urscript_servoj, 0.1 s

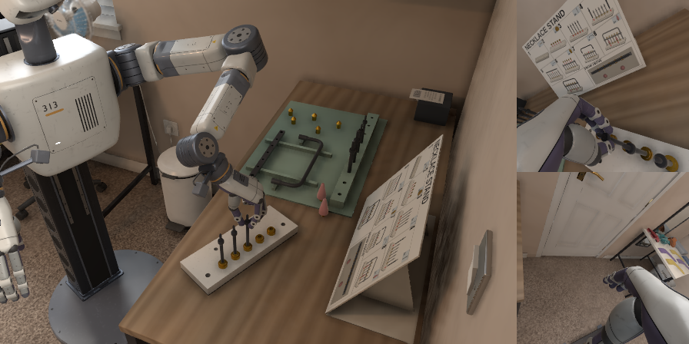R joints 91 71 -69 134 -112 103 -100, 443 -299 241, 0 -1 -100, 91 -41 0, 96, tips 15 -12 123, 21 106 124, 4 106 125, -13 107 122, -28 104 102. L joints 107 29 -114 104 67 -87 117, 578 152 123, 0 0 -100, -76 -65 0, 8, tips 15 -34 125, 24 -56 126, 7 -57 126, -10 -41 61, -22 -40 55. Torso joints 634. Base. Camera 1135 -402 897, -54 57 -62, 73 68 -1
servoj([1.5965, 1.2389, -1.2022, 2.3465, -1.9477, 1.7914, -1.7379]) # right
rq_move(0) # right
set_thumb([0.015, -0.012, 0.123]) # right
set_index([0.021, 0.106, 0.124]) # right
set_middle([0.004, 0.106, 0.125]) # right
set_ring([-0.013, 0.107, 0.122]) # right
set_little([-0.028, 0.104, 0.102]) # right
servoj([1.8691, 0.5063, -1.9983, 1.8124, 1.1651, -1.5122, 2.0406]) # left
rq_move(234) # left
set_thumb([0.015, -0.034, 0.125]) # left
set_index([0.024, -0.056, 0.126]) # left
set_middle([0.007, -0.057, 0.126]) # left
set_ring([-0.010, -0.041, 0.061]) # left
set_little([-0.022, -0.040, 0.055]) # left
set_torso([0.634])
set_base([0.000, 0.000, 0.0000])

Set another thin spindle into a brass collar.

servoj([1.8584, 0.5045, -2.0029, 1.8135, 1.1549, -1.5068, 2.0501]) # left
rq_move(255) # left
set_thumb([0.015, -0.041, 0.123]) # left
set_index([0.024, -0.054, 0.125]) # left
set_middle([0.006, -0.054, 0.125]) # left
set_ring([-0.010, -0.040, 0.062]) # left
set_little([-0.021, -0.040, 0.055]) # left
